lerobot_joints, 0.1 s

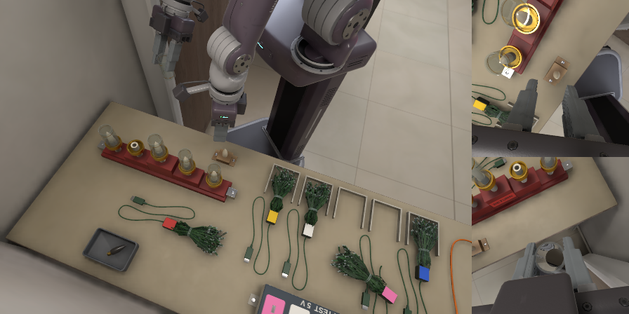R joints -30 3 42 118 -1 -15 1, 384 0 199, 46 27 -85, 50 -87 -1, 33. L joints 9 -16 65 106 1 20 147, 323 229 170, 9 1 -100, -40 -92 -4, 34. Torso joints 749. Base. Camera 469 562 707, -25 -41 -88, -91 41 6
{"right_j1.pos": -30.0, "right_j2.pos": 2.9, "right_j3.pos": 42.4, "right_j4.pos": 118.0, "right_j5.pos": -0.9, "right_j6.pos": -15.4, "right_j7.pos": 1.2, "right_grip.pos": 35, "left_j1.pos": 8.8, "left_j2.pos": -15.6, "left_j3.pos": 64.8, "left_j4.pos": 105.6, "left_j5.pos": 0.5, "left_j6.pos": 20.3, "left_j7.pos": 147.0, "left_grip.pos": 36, "t1.pos": 748.8, "forward.pos": 0.0, "left.pos": 0.0, "turn_left.pos": 0.0}

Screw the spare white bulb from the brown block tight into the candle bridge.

{"right_j1.pos": -30.0, "right_j2.pos": 2.9, "right_j3.pos": 42.4, "right_j4.pos": 118.0, "right_j5.pos": -0.9, "right_j6.pos": -15.4, "right_j7.pos": 1.3, "right_grip.pos": 31, "left_j1.pos": 7.8, "left_j2.pos": -10.0, "left_j3.pos": 69.0, "left_j4.pos": 103.3, "left_j5.pos": 0.1, "left_j6.pos": 15.7, "left_j7.pos": 145.9, "left_grip.pos": 36, "t1.pos": 748.8, "forward.pos": -0.2, "left.pos": 0.0, "turn_left.pos": 0.0}
